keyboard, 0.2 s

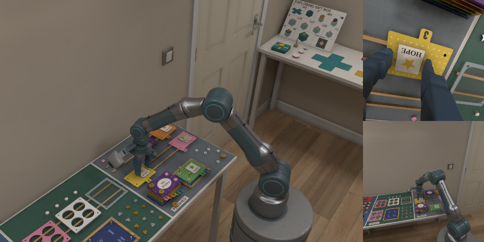R -148 1309 1304, -6 100 -7, -61 -9 -79, 57. Base. Camera 2148, 2 61 79, 100 -4 0

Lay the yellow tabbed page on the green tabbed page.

> f9 w1
